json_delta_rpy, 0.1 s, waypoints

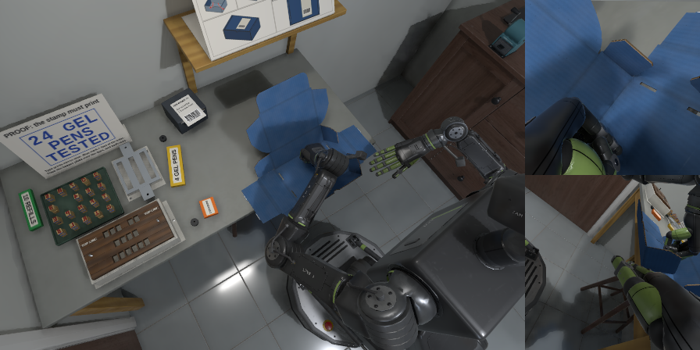R 275 -271 746, 10 7 -99, 24 97 9, 29, tips 56 104 74, 27 143 98, 4 154 102, -18 145 97, -39 122 87. L 444 -23 757, -8 2 -100, -92 38 8, 0, tips 21 -44 80, 17 -52 126, 6 -44 74, -10 -40 67, -22 -39 60. Base. Camera 223 429 1668, 29 -28 -91, -59 -81 6

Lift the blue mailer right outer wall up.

{"right": {"position": {"x": -7.8, "y": 11.3, "z": -79.9}, "rotation": {"roll": 13.6, "pitch": 0.6, "yaw": -6.7}, "thumb": {"thumb_x": -0.4, "thumb_y": -0.3, "thumb_z": -0.3}, "index": {"index_x": 0.0, "index_y": 1.1, "index_z": -2.1}, "middle": {"middle_x": -0.4, "middle_y": -0.6, "middle_z": 0.4}, "ring": {"ring_x": 0.5, "ring_y": -1.0, "ring_z": 1.5}, "little": {"little_x": -0.1, "little_y": 1.5, "little_z": -1.6}}, "left": {"position": {"x": -5.4, "y": 0.3, "z": -11.3}, "rotation": {"roll": 0.3, "pitch": 0.5, "yaw": -0.2}, "thumb": {"thumb_x": 0.3, "thumb_y": -0.1, "thumb_z": -0.2}, "index": {"index_x": -1.9, "index_y": -5.5, "index_z": 0.9}, "middle": {"middle_x": -0.2, "middle_y": 0.5, "middle_z": 0.5}, "ring": {"ring_x": 0.0, "ring_y": 0.0, "ring_z": -0.1}, "little": {"little_x": -0.6, "little_y": -0.1, "little_z": 1.1}}, "base": {"forward": -0.6, "left": -0.6, "turn_left": 0.0}}
